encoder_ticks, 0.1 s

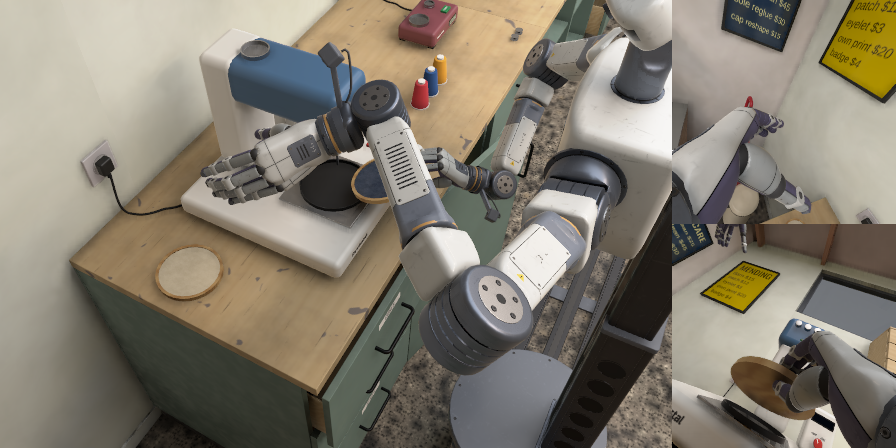R joints 45 39 -112 107 -91 -78 126, 440 -28 149, 84 48 -24, 19 17 97, 5, tips 16 39 122, 21 59 125, 4 58 124, -12 55 121, -28 57 110. L joints -11 110 36 127 -131 88 -30, 524 424 564, 88 0 -48, -5 -99 -10, 96, tips 15 12 123, 21 -106 124, 4 -106 125, -13 -107 122, -28 -104 102. Torso joints 849. Camera 35 938 1203, 35 -55 -76, -87 -50 -4
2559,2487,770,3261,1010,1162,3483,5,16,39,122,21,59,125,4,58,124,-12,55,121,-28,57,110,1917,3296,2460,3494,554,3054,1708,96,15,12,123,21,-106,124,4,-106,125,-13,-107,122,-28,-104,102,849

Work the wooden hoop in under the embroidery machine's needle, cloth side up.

2557,2478,774,3244,1013,1162,3490,0,13,67,108,19,35,113,4,49,119,-11,51,119,-28,58,110,1918,3295,2459,3493,554,3054,1707,96,15,12,123,21,-106,124,4,-106,125,-13,-107,122,-28,-104,102,849
